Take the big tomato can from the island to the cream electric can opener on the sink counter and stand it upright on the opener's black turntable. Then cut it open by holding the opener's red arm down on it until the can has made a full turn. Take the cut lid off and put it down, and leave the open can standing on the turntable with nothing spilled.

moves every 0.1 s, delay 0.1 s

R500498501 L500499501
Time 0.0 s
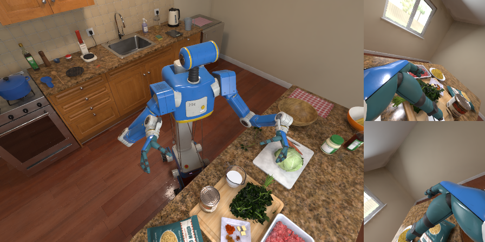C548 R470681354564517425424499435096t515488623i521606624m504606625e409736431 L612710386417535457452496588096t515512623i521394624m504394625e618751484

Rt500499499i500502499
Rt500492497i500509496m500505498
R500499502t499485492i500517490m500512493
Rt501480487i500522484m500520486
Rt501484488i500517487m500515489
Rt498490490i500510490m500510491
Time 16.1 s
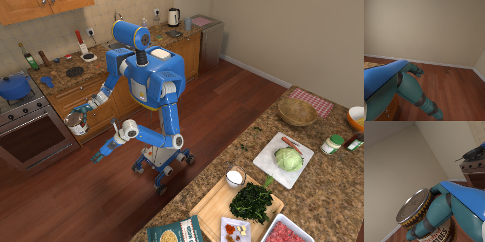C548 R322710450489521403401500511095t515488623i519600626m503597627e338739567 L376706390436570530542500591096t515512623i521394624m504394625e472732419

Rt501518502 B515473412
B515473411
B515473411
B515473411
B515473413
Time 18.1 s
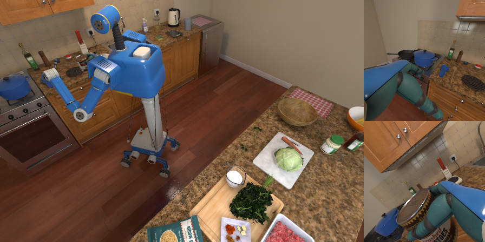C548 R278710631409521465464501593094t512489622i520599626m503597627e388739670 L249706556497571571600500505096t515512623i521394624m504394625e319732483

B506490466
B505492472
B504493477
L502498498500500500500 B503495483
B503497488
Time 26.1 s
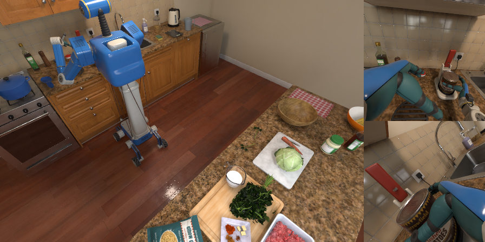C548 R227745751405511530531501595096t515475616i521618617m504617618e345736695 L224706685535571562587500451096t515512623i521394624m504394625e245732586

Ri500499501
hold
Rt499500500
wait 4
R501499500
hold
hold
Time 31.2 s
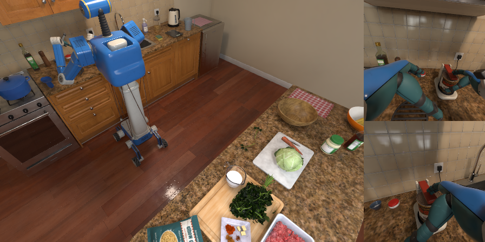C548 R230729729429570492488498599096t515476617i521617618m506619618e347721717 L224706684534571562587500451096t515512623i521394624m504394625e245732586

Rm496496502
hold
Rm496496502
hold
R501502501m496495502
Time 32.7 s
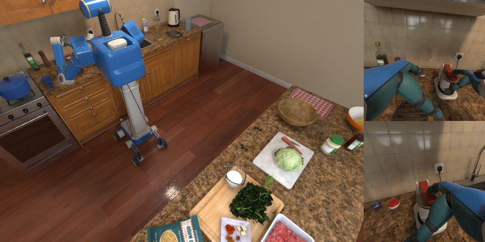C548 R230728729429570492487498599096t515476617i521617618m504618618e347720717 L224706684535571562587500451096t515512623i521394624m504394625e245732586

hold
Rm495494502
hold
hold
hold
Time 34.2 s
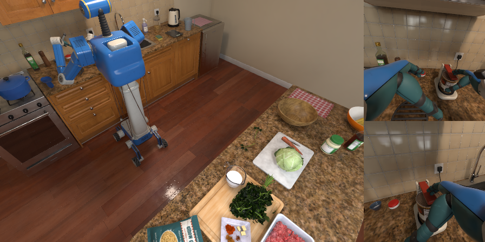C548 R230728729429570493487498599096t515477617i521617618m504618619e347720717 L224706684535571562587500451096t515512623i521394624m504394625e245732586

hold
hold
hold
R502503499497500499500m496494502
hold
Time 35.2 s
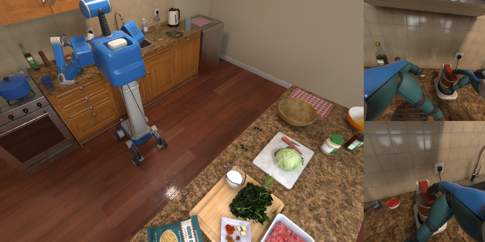C548 R230728729429570492487498599096t515477617i521617618m504617619e347720717 L224706684535571562587500451096t515512623i521394624m504394625e245732586

Rm496495502
hold
hold
hold
hold
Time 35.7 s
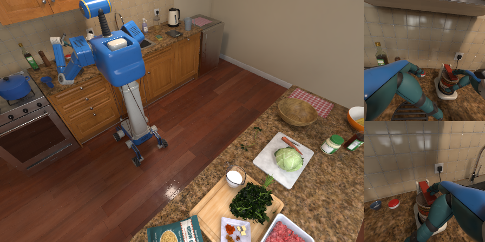C548 R230728729429570492487498599096t515477617i521617618m504617619e347720717 L224706684535571562587500451096t515512623i521394624m504394625e245732586

hold
hold
hold
hold
hold
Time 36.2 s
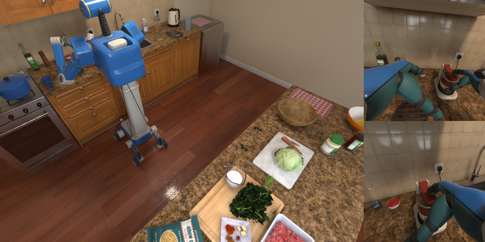C548 R230728729429570492487498599096t515477617i521617618m504617619e347720717 L224706684535571562587500451096t515512623i521394624m504394625e245732586

hold
Rm496495501
hold
hold
hold
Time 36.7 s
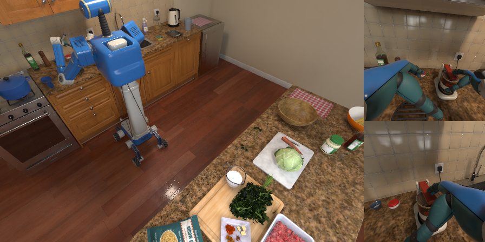C548 R230728729429570492487498599096t515477617i521617618m504617618e347720717 L224706684535571562587500451096t515512623i521394624m504394625e245732586

hold
hold
Rm496495502
hold
hold
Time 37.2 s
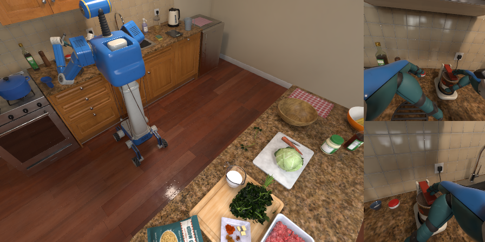C548 R230728729429570492487498599096t515477617i521617618m504617618e347720717 L224706684535571562587500451096t515512623i521394624m504394625e245732586

hold
hold
hold
hold
hold
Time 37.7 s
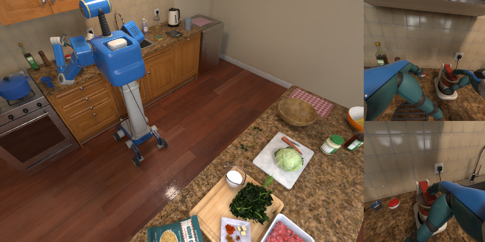C548 R230728729429570492487498599096t515477617i521617618m504617619e347720717 L224706684535571562587500451096t515512623i521394624m504394625e245732586

hold
hold
hold
hold
hold
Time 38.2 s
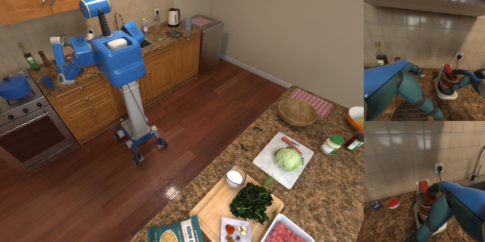C548 R230728729429570492487498599096t515477617i521617618m504617619e347720717 L224706684535571562587500451096t515512623i521394624m504394625e245732586

Rm496496502
hold
hold
hold
Rm496495502
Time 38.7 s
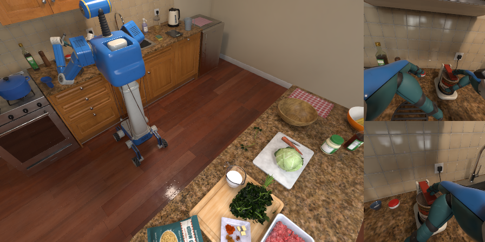C548 R230728729429570492487498599096t515477617i521617618m504618619e347720717 L224706684535571562587500451096t515512623i521394624m504394625e245732586

R500500501t500503502i500496503m498493504
R497483504t500504502i500498501m500497501
R493465509t501512504i500492503m500495501e486478508
R486454515t501520506i500488504m501493501e481469509
R482456519t500519505i500488504e478467506
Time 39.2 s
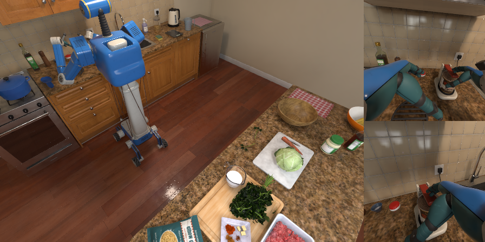C548 R227717733430571491487500599096t515488621i521609621m504612621e342713720 L224706685535571562587500451096t515512623i521394624m504394625e245732586

R477462524e475466502
R475470529t500507501i500495501m500497501
R479476535t500482495i500511497m500506499
R490482539
R512490533m500505499
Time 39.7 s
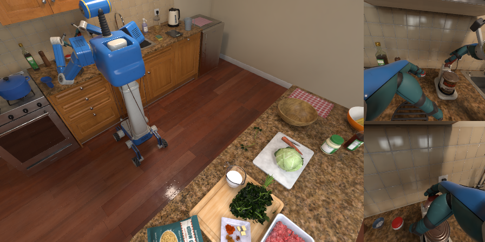C548 R216704746430571490487501599096t515491623i521607622m504610622e332697720 L224706684535571562587500451096t515512623i521394624m504394625e245732586

R533498521
R544508503e535524516
R542516489501500501500e535528511
R524531488503499501500e525528502
R507544494504498500500e515526494
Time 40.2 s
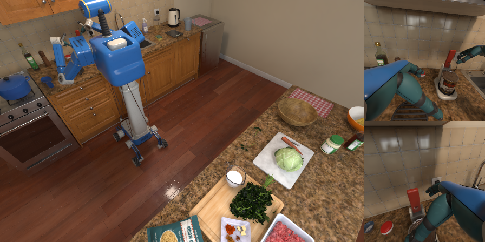C548 R231707751429570491487499599096t515481619i521613620m504613621e347708726 L225706685535571562587500451096t515512623i521394624m504394625e245732586

R497551499504498500500e508523490
R496548501504499500500e506519490
R498530500503499500500
R501509499
hold
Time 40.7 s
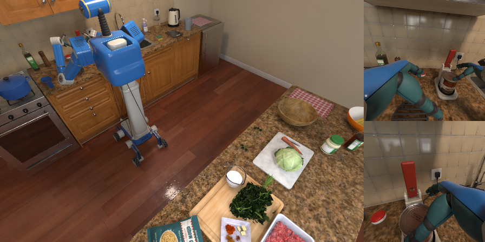C548 R230728751430571494485493599096t515481619i521613620m504613621e350716723 L224706685535571562587500451096t515512623i521394624m504394625e245732586

hold
R495510500
R488521500500501501500
R488522499
R493514499
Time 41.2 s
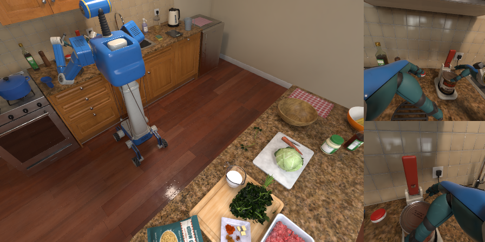C548 R226735751429570495485493599096t515481619i521613620m504613621e347717720 L224706685535571562587500451096t515512623i521394624m504394625e245732586

R498506499
hold
hold
hold
Rt500504503i500493504m500495504
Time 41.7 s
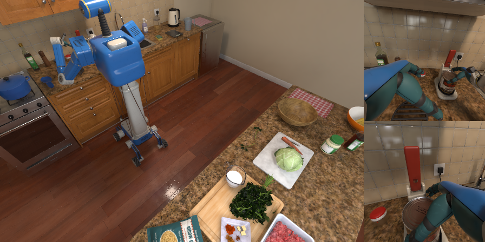C548 R225737750429570495485493599096t515481619i521613620m504613621e346718719 L224706685535571562587500451096t515512623i521394624m504394625e245732586

Rt500511505i500487505m500489504
Rt500512505i500486504m500488503
Rt500511503i500494502m500490501
Rt500498499i500500499m500499500
hold
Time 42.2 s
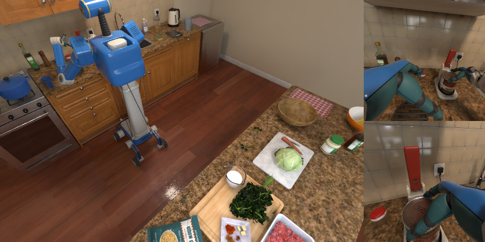C548 R225737750429570495485493599096t515490623i521597627m504604625e346718719 L224706685535571562587500451096t515512623i521394624m504394625e245732586

hold
Rt500498500
hold
hold
Rt500505502i500505499m500497501
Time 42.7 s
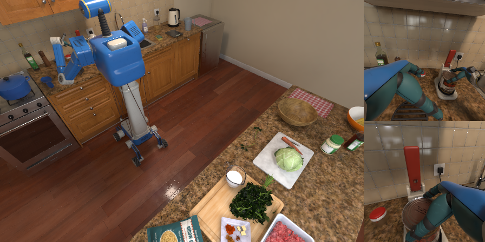C548 R225737751429570495485493599096t515485622i521596627m504603625e346718719 L224706685535571562587500451096t515512623i521394624m504394625e245732586

Rt500508502i500503499m500496501
hold
Rm500496500
Rt500507502i500500499m500492500
Ri500500499
Rm500492500
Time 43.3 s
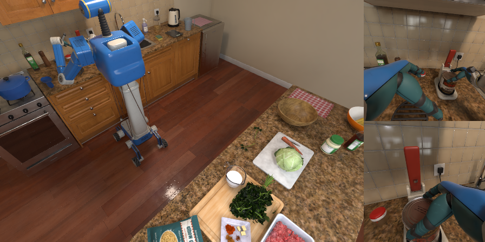C548 R225737750429570495485492599094t515489623i521593628m504602625e346718719 L224706685535571562587500451096t515512623i521394624m504394625e245732586

Rt499508502i500503498
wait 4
R501498500
R501497500
R502495500
R503494500
R507496501
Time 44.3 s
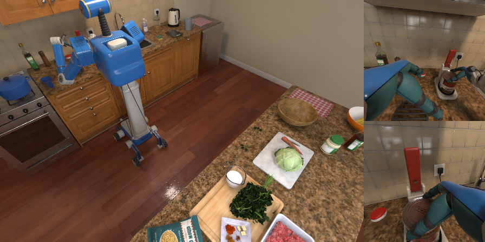C548 R226735751429570495485492599093t515489623i520592628m504602625e346717719 L224706685535571562587500451096t515512623i521394624m504394625e245732586

R511498501
R515499501
R516498501
R514500501
R511501500e509501505
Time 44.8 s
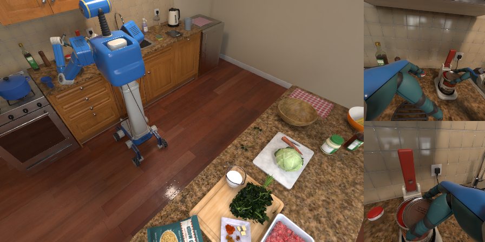C548 R232736751429570495485493599093t515489623i520592628m504602625e352720720 L224706685535571562587500451096t515512623i521394624m504394625e245732586

R507501500e505500504
R503500500
hold
hold
hold
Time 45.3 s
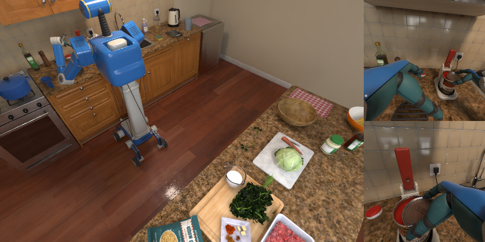C548 R233737751429570495485493599093t515489623i520592628m504602625e353720721 L224706685535571562587500451096t515512623i521394624m504394625e245732586

R502499500t499506502i500505499m501494501
Rt500502501i500501500m500498501
Rt500499500m500501500
Rt500498499i500501500m500502500
Rt500496499i500504499m500504500
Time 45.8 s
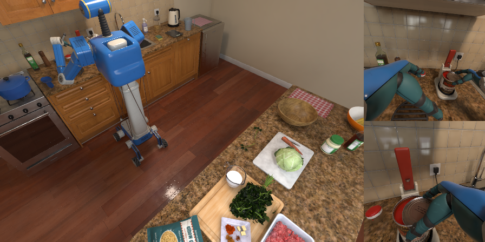C548 R233737751429570495485493599096t515487623i520593628m504604625e354720721 L224706685535571562587500451096t515512623i521394624m504394625e245732586

Rt500493497i500512496m500509498
Rt500495498i500516494m500506498
Rt500498499i501513495
Rt500501500
Rt500502500
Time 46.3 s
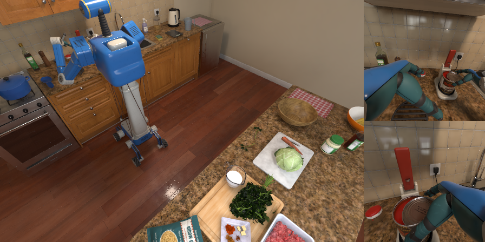C548 R233737751429570495485493599096t515483621i521605624m504611623e354720721 L224706685535571562587500451096t515512623i521394624m504394625e245732586

Ri500505497
hold
hold
R508497500
R516496501
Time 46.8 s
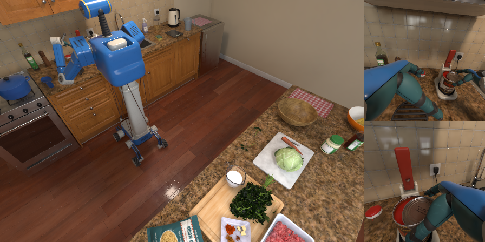C548 R235736751429570495485493599096t515484621i521606624m504611623e354720722 L224706685535571562587500451096t515512623i521394624m504394625e245732586

R528494502
R537492503
R531493503
hold
hold
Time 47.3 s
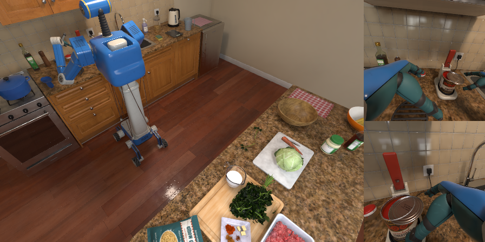C548 R247734752429570495485493599096t515484621i521606624m504611623e366723724 L225706685534571562587500451096t515512623i521394624m504394625e245732586

hold
R500499499
hold
R503499500498501500500t500508503i500489501m501490502
R506499501492505501500t500510504i500487501m501488502
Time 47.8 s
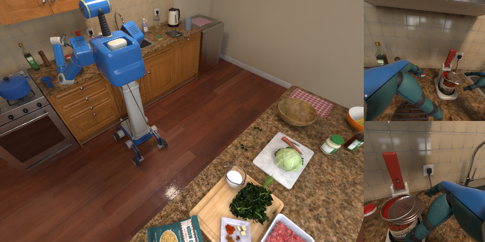C548 R246735752429570494487495599096t515487622i521600626m504606624e366723724 L224706685535571562587500451096t515512623i521394624m504394625e245732586

R508500501486509502500t500510503m500489502
R509501501483510502500t500507502i501489500m500487501e497502496
R509501501484510502500t500505500i500487500m500488500e497502497
R509501501484510502500t500512500i500487500m500488500e497503496
R508501501484511502500i500488500m500488500e496504495
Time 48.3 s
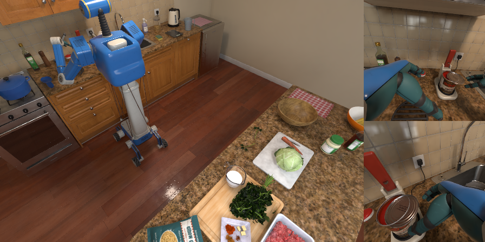C548 R250735753425565488503521598071t515499625i521582625m504588625e365725722 L224706685535571562587500451096t515512623i521394624m504394625e245732586

R507500501484511502500t500511500i500488500m500488500
R505501500484510502500t500511500i500488500m500488500
R503501500484510502500t500511500i500489500m500488500
R501500500484510502500t500511500i500495500m500488500
R500500500484510502500t500511500i500497500m500495500
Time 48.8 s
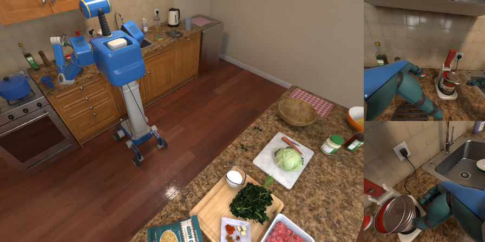C548 R251736753420557484520551584034t515518625i521565625m504568626e361727719 L224706685535571562587500451096t515512623i521394624m504394625e245732586

R500500500484510502500t500511500m500495500
R500500499484511502500t500502500i500498500m500499500
R500500499484511502500t501509498i500493498m500494499
R500500499484510502500t500503500i500499500m500499500
R500500499485510502500t501511498i500495499m500497499
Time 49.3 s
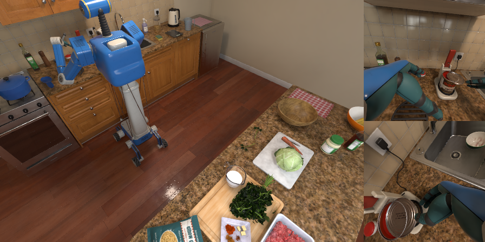C548 R250737753415549484532574560019t516528624i521561625m504564625e355727716 L224706685535571562587500451096t515512623i521394624m504394625e245732586

R500500500484510502500t499500501i500504501m500501500
R500500500484510502500t499500500
R500500499484510502500
R500501499484511502500t500499500e494497500
R500501499484511502500e499494506
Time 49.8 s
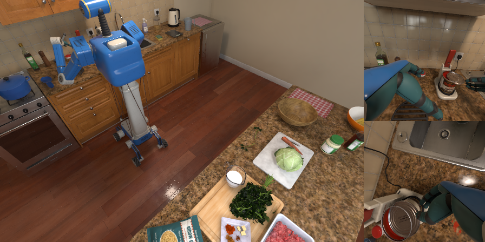C548 R249737753411543487537587532020t515529624i521564625m504564625e351727714 L224706685535571562587500451096t515512623i521394624m504394625e245732586

R501500500484510502500
R500499500484510503500
R496500498486508505500
R487501497491505511500
R484502497495502513500
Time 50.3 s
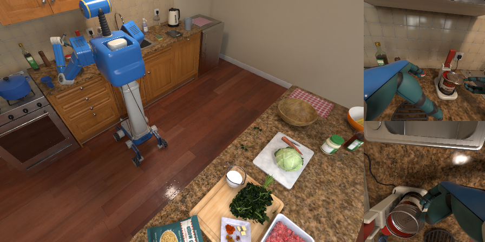C548 R246738753405531491531595504020t515529624i521564625m504564625e349727712 L224706685535571562587500451096t515512623i521394624m504394625e245732586

R490500499498501509500
hold
hold
hold
hold
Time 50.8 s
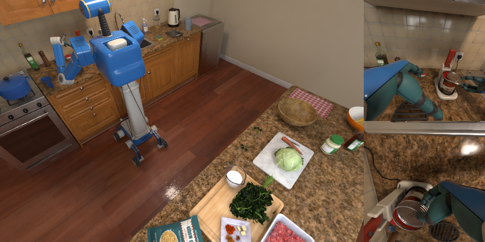C548 R243738752403524491524597502020t515529624i521564625m504564625e348728711 L224706685535571562587500451096t515512623i521394624m504394625e245732586

Rt500503500i500496500m500497500
Rt500504500i500495500m500496500
Rt500504500i500495500m500495500
Rt500504500i500494500m500495500
Rt500504500i500495500m500495500
